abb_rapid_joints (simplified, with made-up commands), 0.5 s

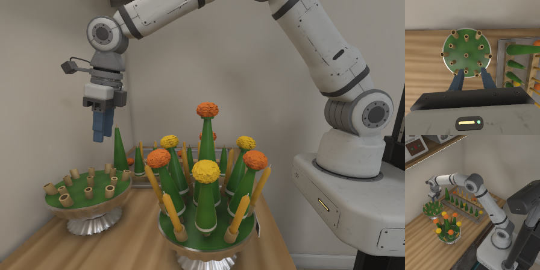R joints -6 35 82 -1 52 3, 704 67 1024, 18 1 -98, 7 -100 0, 40. Torso joints 506. Base. Camera 441 547 1156, 3 -96 -26, -100 -4 0
MoveAbsJ [-6.2,35.2,82.3,-0.8,52.1,2.6], v10, fine, tool0;
g_MoveTo 39.7;
Set_torso [506.4];
Set_base [0.0,0.0,0.0];

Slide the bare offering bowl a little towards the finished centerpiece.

MoveAbsJ [-7.8,43.1,77.3,-0.8,47.8,3.8], v150, fine, tool0;
